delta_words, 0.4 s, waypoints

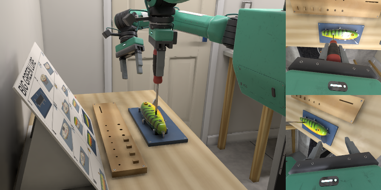R -31 276 992, 13 86 -49, -68 44 59, 70. L 52 206 782, 0 100 0, -14 0 99, 29. Base. Camera 387, 1 34 94, 100 -3 0

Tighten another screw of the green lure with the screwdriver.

R right 0 L left 1 away 1 ccw 54 close 10 B500500500
